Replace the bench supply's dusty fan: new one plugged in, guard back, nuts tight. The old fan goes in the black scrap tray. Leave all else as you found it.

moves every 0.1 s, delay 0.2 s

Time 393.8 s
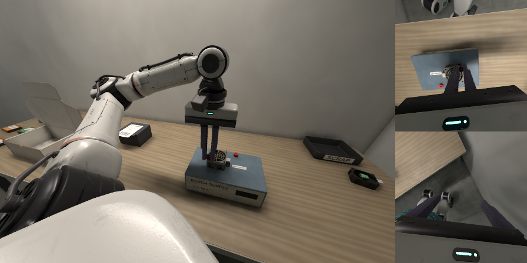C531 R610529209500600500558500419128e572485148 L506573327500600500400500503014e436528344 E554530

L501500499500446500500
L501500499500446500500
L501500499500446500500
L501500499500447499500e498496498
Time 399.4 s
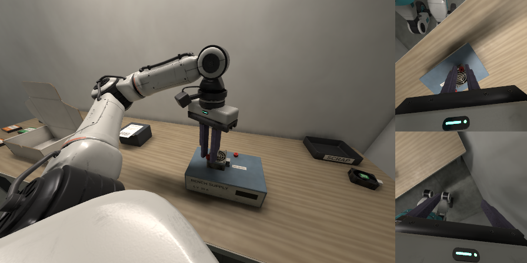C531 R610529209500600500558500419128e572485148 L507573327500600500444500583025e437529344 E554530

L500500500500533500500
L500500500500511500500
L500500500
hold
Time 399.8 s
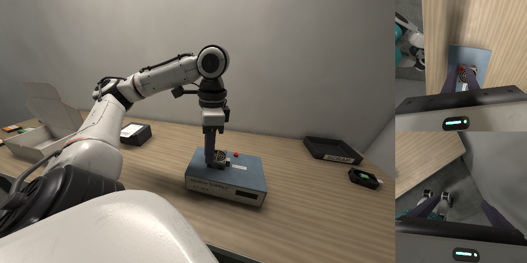C531 R610529209500600500558500419128e572485148 L507573327500600500504500600025e437529344 E554530

L500500500500499500475
hold
hold
hold
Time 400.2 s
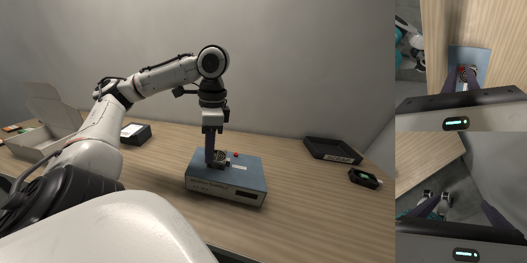C531 R610529209500600500558500419128e572485148 L507573327500600500503500600025e437529344 E554530

hold
hold
L500500500499497500500
L500500500499478500500
L500500500500457500500
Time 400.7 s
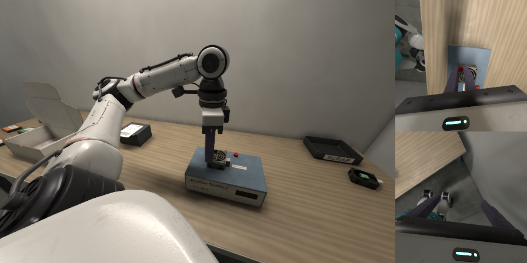C531 R610529209500600500558500419128e572485148 L507573327500600500502500600015e437529344 E554530

L500500499500448500500e498496499
L500500499500446500500
L500500499500446500500
L500500499500446500500
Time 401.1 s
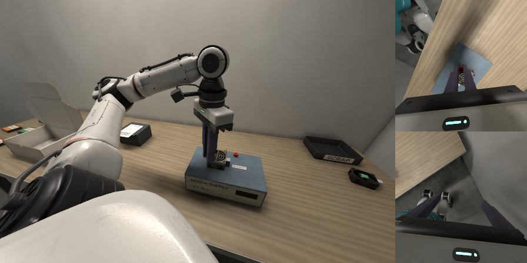C531 R610529209500600500558500419128e572485148 L506573327500600500442500581015e437528344 E554530

L500500499500447500500e498497499
L500500499500447500500
L501500499500446500500
L501500499500446500500
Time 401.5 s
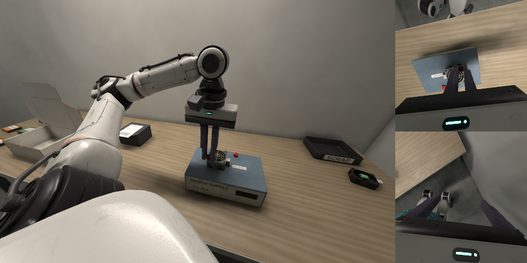C531 R610529209500600500558500419128e572485148 L506573327500600500401500513015e436528344 E554530

L501500499500446500500e498497499
L501500499500446500500
L501500499500447500500
L501500499500447500500e499494498
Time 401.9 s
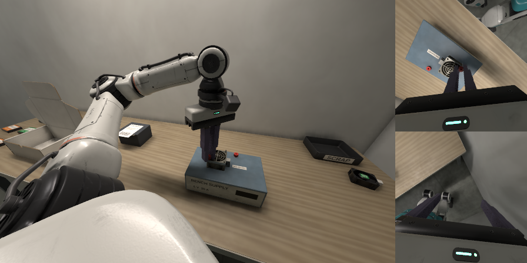C531 R610529209500600500558500419128e572485148 L506573327500600500424500435015e436527343 E554530

L501500499500446500500
L501500499500446500500
L501500499500446500500
L501500500501446500500
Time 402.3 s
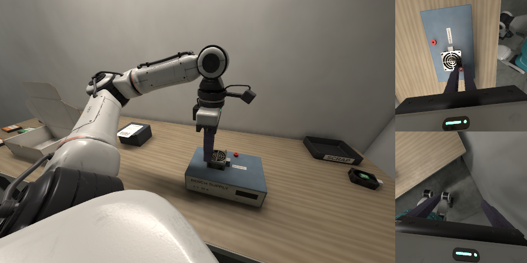C531 R610529209500600500558500419128e572485148 L506573327500600500496500400015e436525343 E554530

L501500500501447500500e499494498
L501500500500447500500
L501500500500446500500
L501500500500446500500
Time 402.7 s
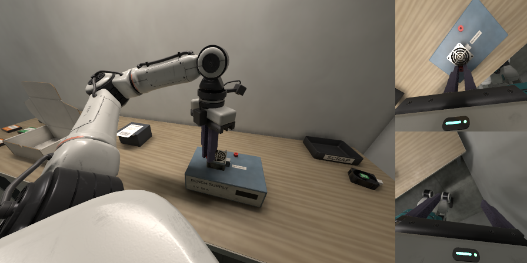C531 R610529209500600500558500419128e572485148 L506573327500600500571500429015e435524342 E554530

L501500500500446500500e499495498
L501500500500446500500
L501500500500446500500
L501500500500447500500
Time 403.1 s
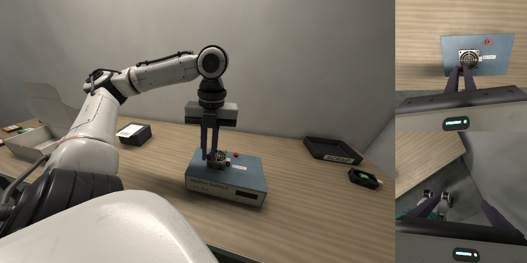C531 R610529209500600500558500419128e572485148 L506573327500600500600500505015e435523342 E554530

L500500500500447500500e499495498
L500500500500450500500
L500500500500469500500
L500500500500489500500
